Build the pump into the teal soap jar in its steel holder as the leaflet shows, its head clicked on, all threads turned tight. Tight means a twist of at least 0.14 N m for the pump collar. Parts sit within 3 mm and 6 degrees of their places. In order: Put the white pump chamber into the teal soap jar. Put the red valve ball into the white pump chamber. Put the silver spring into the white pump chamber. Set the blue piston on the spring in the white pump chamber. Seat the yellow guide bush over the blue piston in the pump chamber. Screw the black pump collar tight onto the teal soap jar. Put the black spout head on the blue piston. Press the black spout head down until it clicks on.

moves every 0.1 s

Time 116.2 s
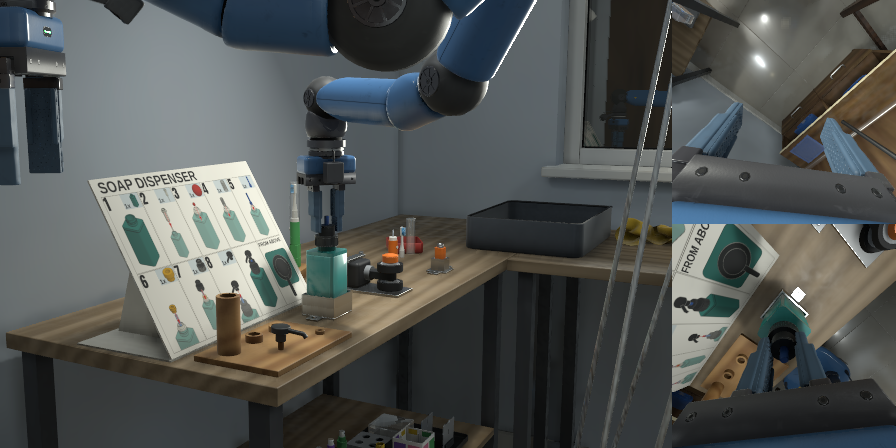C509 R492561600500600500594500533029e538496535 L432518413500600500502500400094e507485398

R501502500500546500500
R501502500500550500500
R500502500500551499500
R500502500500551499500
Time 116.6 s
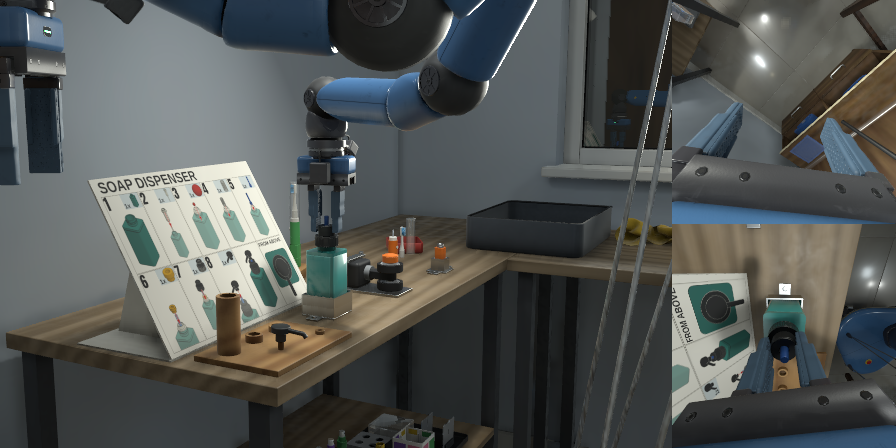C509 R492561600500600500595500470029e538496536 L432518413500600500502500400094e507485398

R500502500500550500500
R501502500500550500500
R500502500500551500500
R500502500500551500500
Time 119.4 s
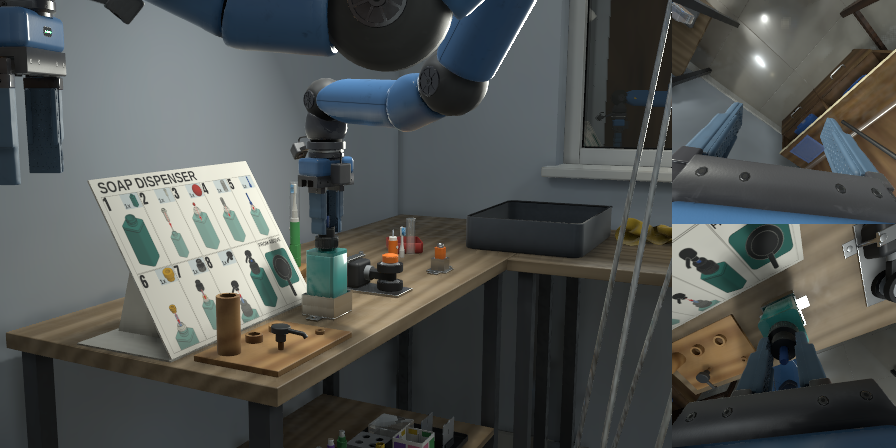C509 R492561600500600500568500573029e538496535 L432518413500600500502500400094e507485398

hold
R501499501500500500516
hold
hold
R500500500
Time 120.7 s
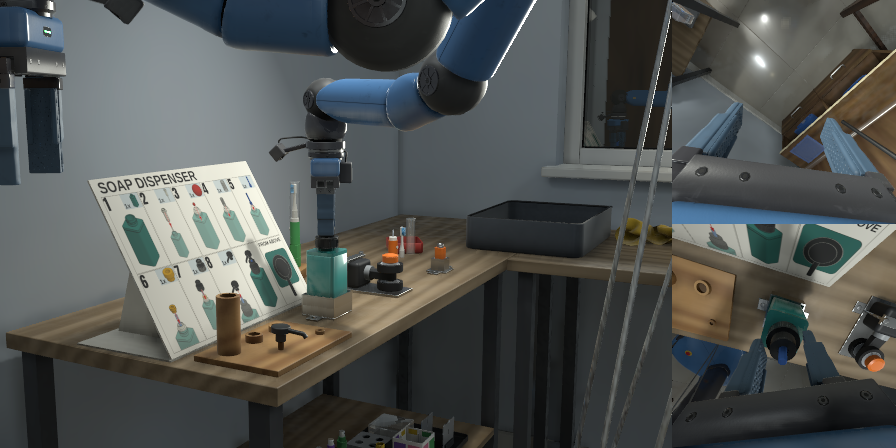C509 R492561601500600500493500600045e538496536 L432518413500600500502500400094e507485398

R501500499500449500500
R500500500500450500500
R500499500500450500500
R500499500500449500500
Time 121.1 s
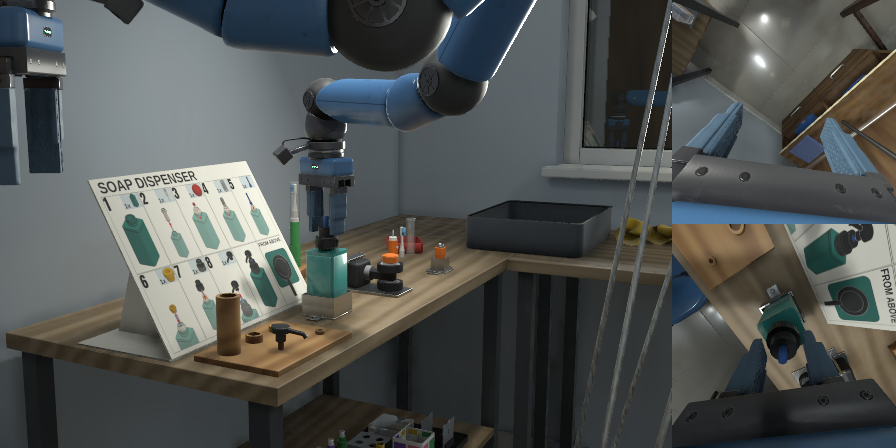C509 R492561600500600500425500566045e538496535 L432518413500600500502500400094e507485398

R500500500500449500500
R500500500500449500500
R501500500500449500500
R501499500500449500500
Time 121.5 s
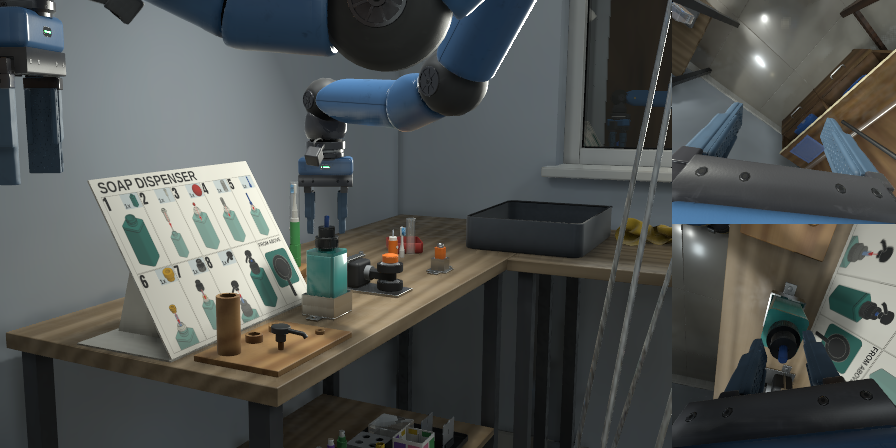C509 R492561600500600500400500503045e538496535 L432518413500600500502500400094e507485398

R500499500500450500500
R500500500500450500500
R500500500500449500500
R500500500500449500500
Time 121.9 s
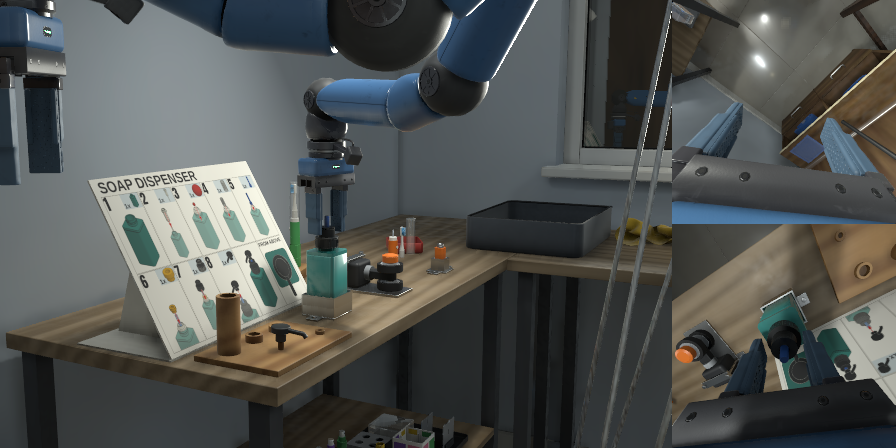C509 R492561600500600500434500425045e538496535 L432518413500600500502500400094e507485398

R500500500500449500500
R500499500500449500500
R501499500500450500500
R501500500500450500500
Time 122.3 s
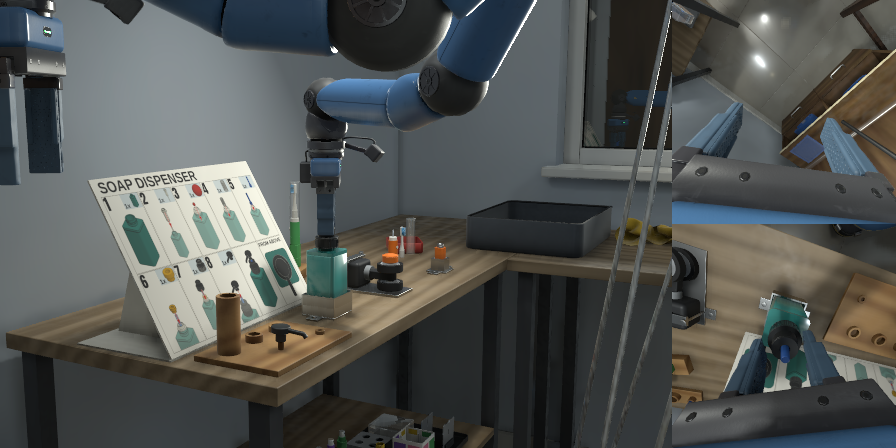C509 R492561600500600500497500400045e538496535 L432518413500600500502500400094e507485398

R500500499500449500500
R500499500500449500500
R500499500500449500500
R500500500500449500500
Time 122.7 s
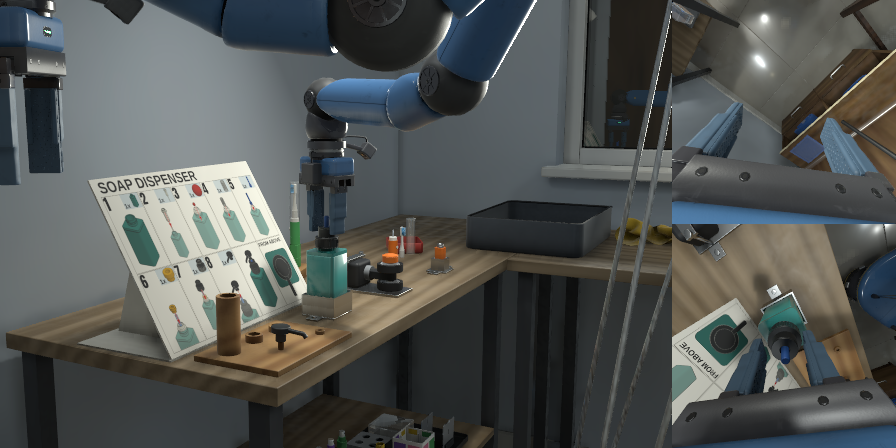C509 R492561600500600500568500427045e538496536 L432518413500600500502500400094e507485398

R500500500500450500500
R500500500500450500500
R500500500500449500500
R500499500500449500500
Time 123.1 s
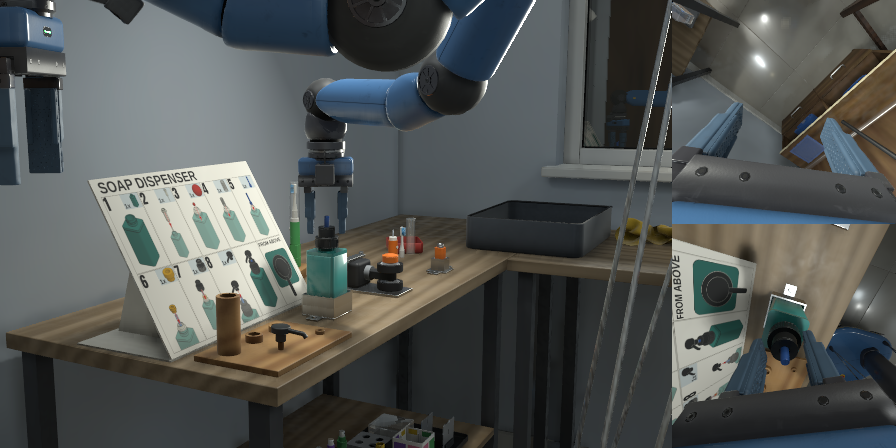C509 R492561600500600500600500506045e538496536 L432518413500600500502500400094e507485398

R501499500500461500500
R501500500500482501500
R500500499
R500499499500500500500
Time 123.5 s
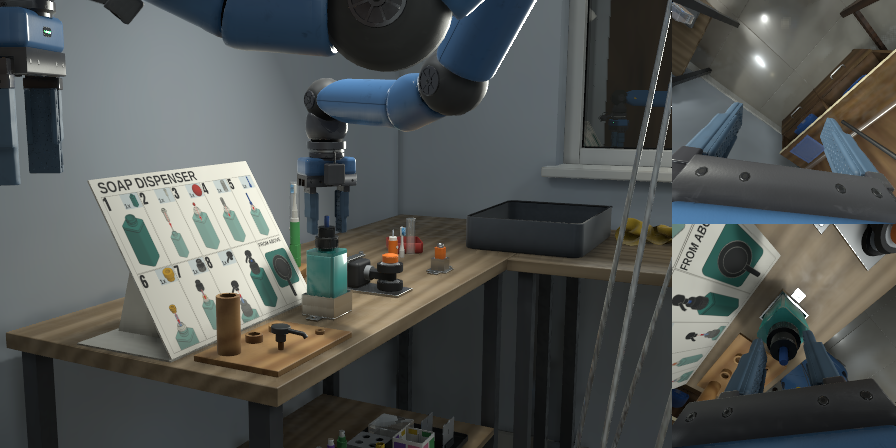C509 R492561600500600500591500540045e538496536 L432518413500600500502500400094e507485398

hold
R500500500500500500478
hold
hold
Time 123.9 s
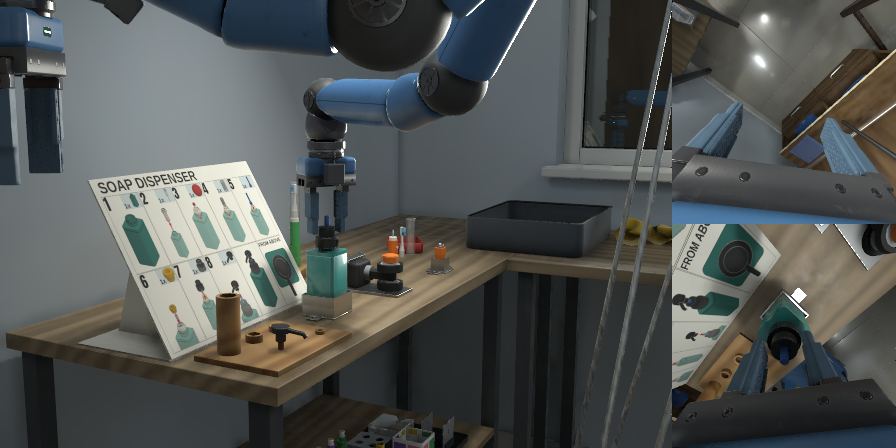C509 R492561600500600500591500541035e538496536 L432518413500600500502500400094e507485398

hold
hold
hold
R500500500501512500500
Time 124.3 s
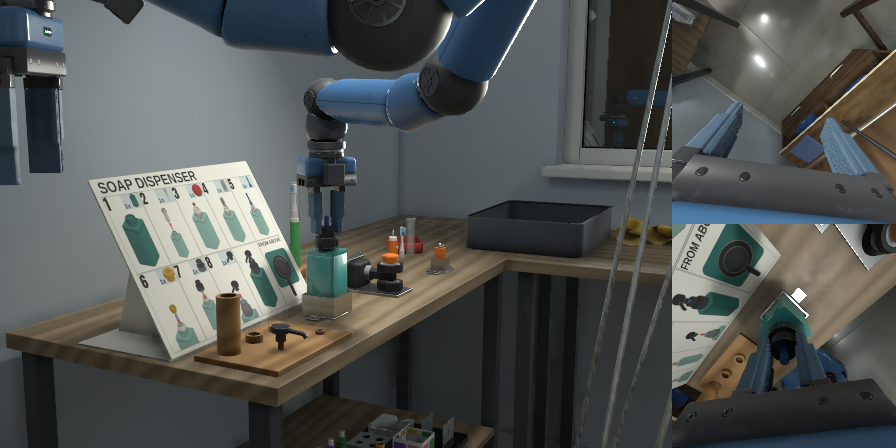C509 R492561600500600500592500538029e538496536 L432518413500600500502500400094e507485398

R500501500501533500500
R500502500500547500500
R501502500500551500500
R500502500500551500500
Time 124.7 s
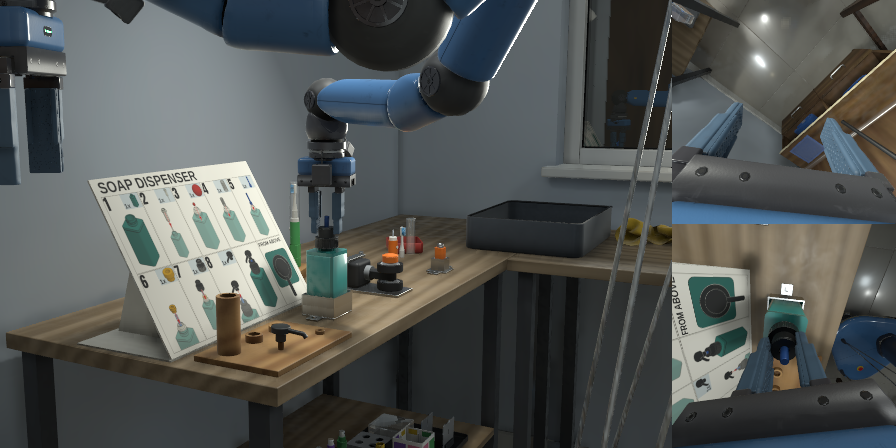C509 R492561600499600500598501479029e538496535 L432518413500600500502500400094e507485398

R500502500500551500500
R500502501500551500500
R500502500499553500504
R499502500499553500500
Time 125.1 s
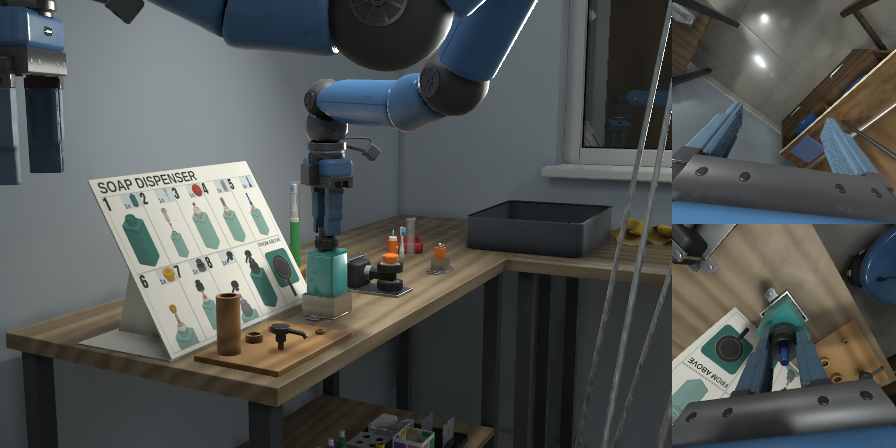C509 R492562600500600500546500411030e538496535 L432518413500600500502500400094e507485398

R499501501500552500500
R500501501500552500500
R500501501500553500500
R500501501500553500500
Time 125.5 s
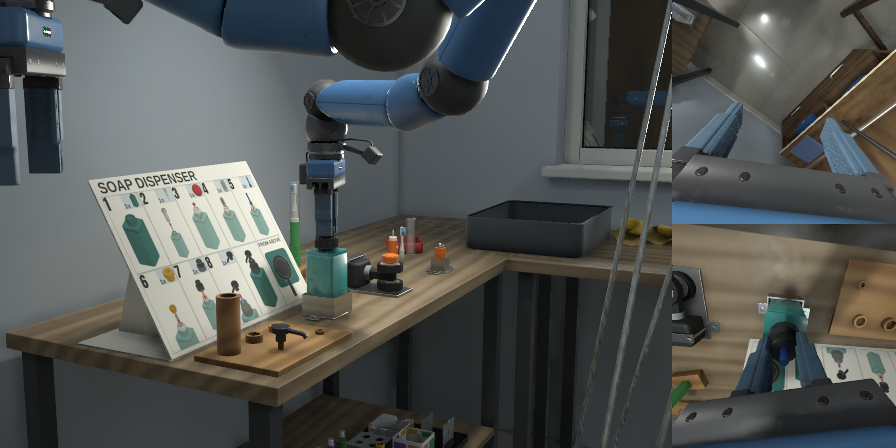C509 R492562600500600500478500402030e538496535 L432518413500600500502500400094e507485398

R500501501500552500500
R500500501500552500500
R501500500500553500500
R501500500500552500500
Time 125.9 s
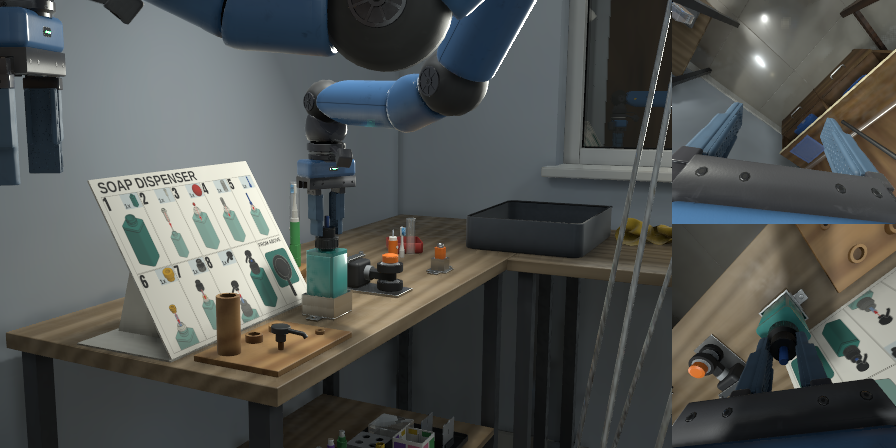C509 R492562600500600500410500456030e538496535 L432518413500600500502500400094e507485398

R500500500500552500500
R500500500500552500500
R500500500500552500500
R500500500500553500500
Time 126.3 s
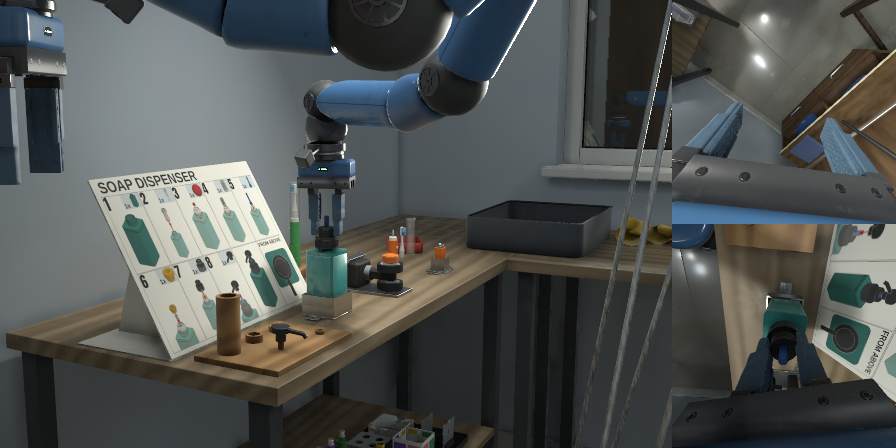C509 R492562601500600500405500532030e538496535 L432518413500600500502500400094e507485398

R500501500500553500500
R500500500500552500500
R500499500500552500500
R499498500500541500500
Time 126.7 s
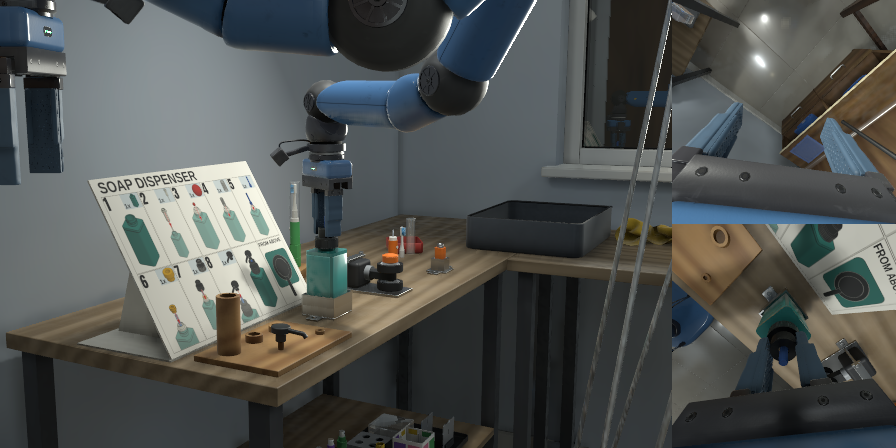C509 R492562600500600500455500589030e538496535 L432518413500600500502500400094e507485398

R499498500500520500500
hold
hold
R500498501501522501504
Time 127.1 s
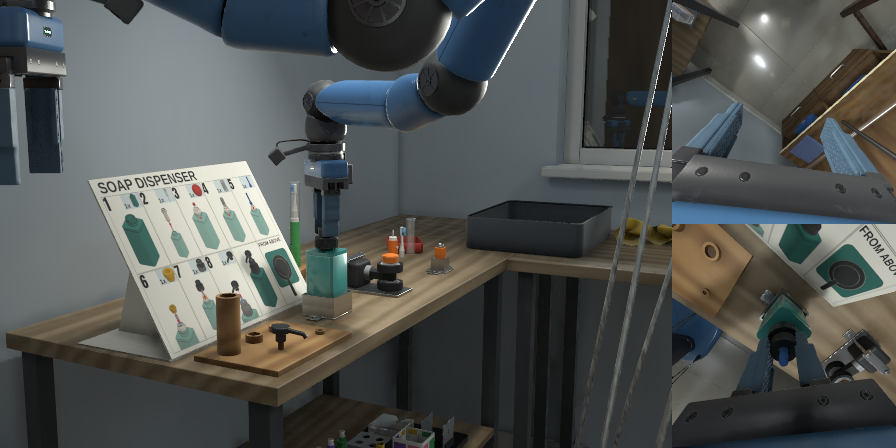C509 R492562600500600500467500594029e538496536 L432518413500600500502500400094e507485398

R500498501501544500500
R500499500500552500504
R500499501500549500500
R500499501501530500500
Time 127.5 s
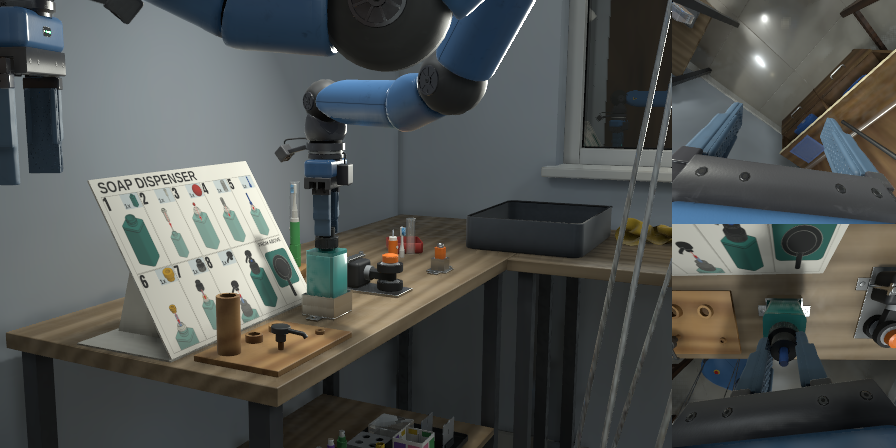C509 R492562600500600500536500593030e538496536 L432518413500600500502500400094e507485398

R500499501501511500500
hold
R501499500
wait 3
R501499500500500500490
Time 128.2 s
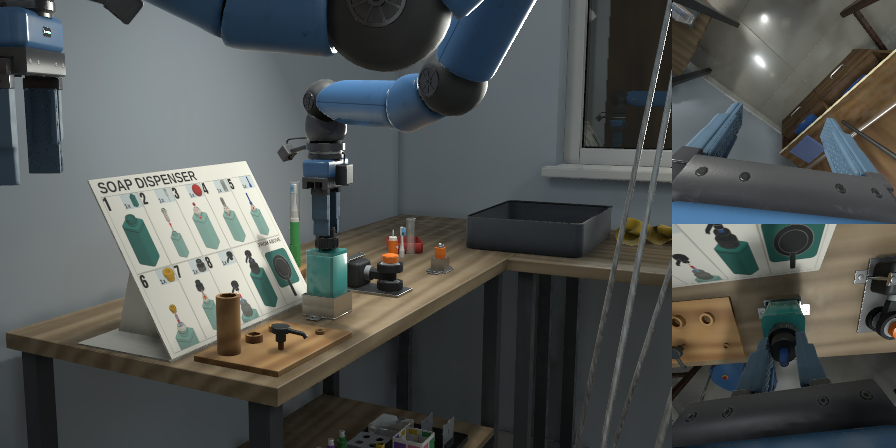C509 R492562600500600500540500592029e538496535 L432518413500600500502500400094e507485398

hold
hold
hold
hold
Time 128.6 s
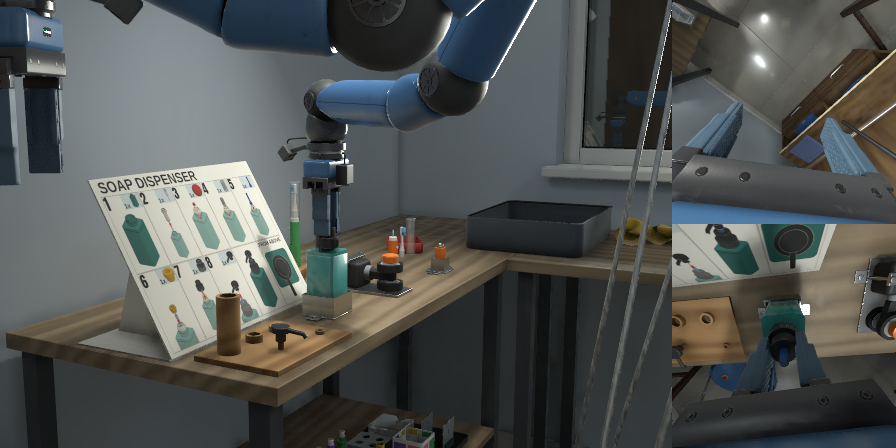C509 R492562600500600500540500592029e538496535 L432518413500600500502500400094e507485398

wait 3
R500499500500502500500
R500499500500510500500
R501499500500518500500
R501499500500522500500
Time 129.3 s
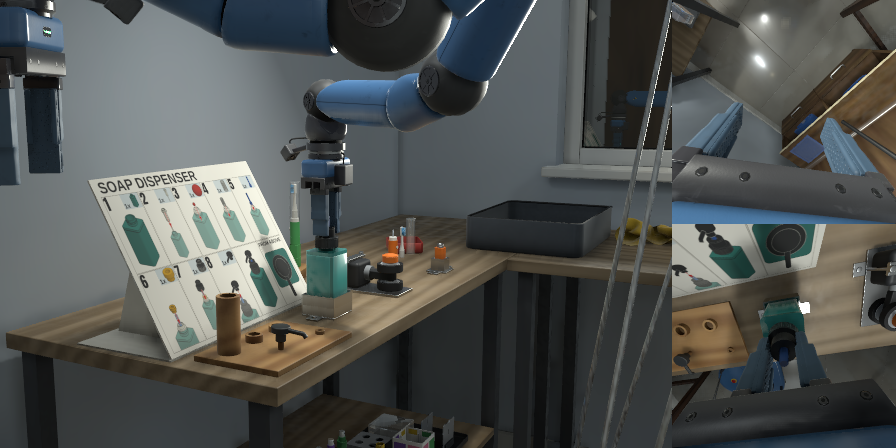C509 R492562600500600500551500586029e538496535 L432518413500600500502500400094e507485398

R500499500500522500500
R500500501500514500500
hold
hold
